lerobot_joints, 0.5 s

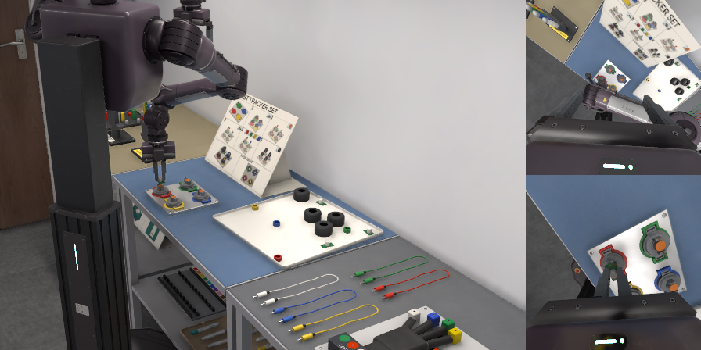R joints 57 8 -101 86 -72 -31 -47, 323 31 70, 0 0 -100, 54 -84 0, 12. L joints 152 -5 -130 95 -36 58 -164, 440 -48 501, 0 0 -100, 0 -100 0, 110. Torso joints 857. Base. Camera -1491 -1171 971, 84 38 -38, 41 -91 0
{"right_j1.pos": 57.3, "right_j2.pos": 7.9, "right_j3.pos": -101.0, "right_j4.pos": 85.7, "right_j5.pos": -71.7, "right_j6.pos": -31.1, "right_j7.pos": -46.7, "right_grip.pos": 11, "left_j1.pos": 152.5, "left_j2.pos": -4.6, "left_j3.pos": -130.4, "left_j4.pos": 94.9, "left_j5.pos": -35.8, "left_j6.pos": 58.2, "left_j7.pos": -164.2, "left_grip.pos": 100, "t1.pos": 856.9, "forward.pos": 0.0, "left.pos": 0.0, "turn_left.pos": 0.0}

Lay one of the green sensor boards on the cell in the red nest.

{"right_j1.pos": 56.4, "right_j2.pos": 7.7, "right_j3.pos": -102.2, "right_j4.pos": 84.1, "right_j5.pos": -68.9, "right_j6.pos": -31.7, "right_j7.pos": -49.2, "right_grip.pos": 0, "left_j1.pos": 152.5, "left_j2.pos": -4.6, "left_j3.pos": -130.4, "left_j4.pos": 94.9, "left_j5.pos": -35.8, "left_j6.pos": 58.2, "left_j7.pos": -164.3, "left_grip.pos": 100, "t1.pos": 856.9, "forward.pos": 0.0, "left.pos": -0.1, "turn_left.pos": 0.0}
